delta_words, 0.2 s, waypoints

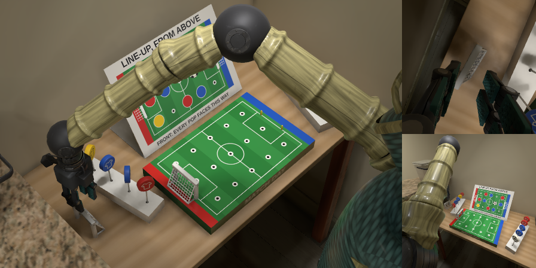R -304 1324 915, 1 100 0, 58 0 81, 36. Camera 1462, 0 76 65, 100 0 0

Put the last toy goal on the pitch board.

R left 5 down 17 near 1 cw 10
